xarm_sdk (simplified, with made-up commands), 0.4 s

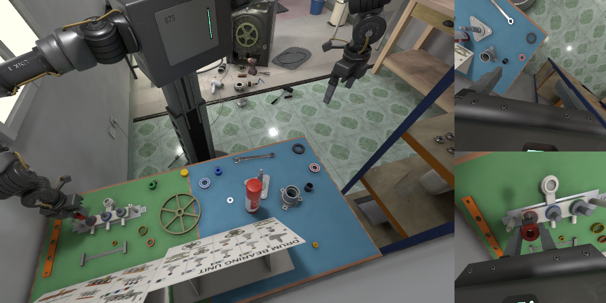R 214 -662 104, 0 0 -100, 39 92 0, 33. L 564 287 384, 0 0 -100, 0 100 0, 110. Base. Camera 803 -339 852, -49 32 -81, 61 79 -6
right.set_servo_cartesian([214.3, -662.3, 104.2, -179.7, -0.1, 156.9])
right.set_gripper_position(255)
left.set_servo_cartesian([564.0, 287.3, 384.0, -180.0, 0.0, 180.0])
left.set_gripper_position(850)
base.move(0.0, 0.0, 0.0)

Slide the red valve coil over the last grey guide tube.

right.set_servo_cartesian([214.6, -661.5, 101.9, -179.7, -0.1, 156.9])
right.set_gripper_position(2)
left.set_servo_cartesian([564.0, 287.8, 383.9, -180.0, 0.0, 180.0])
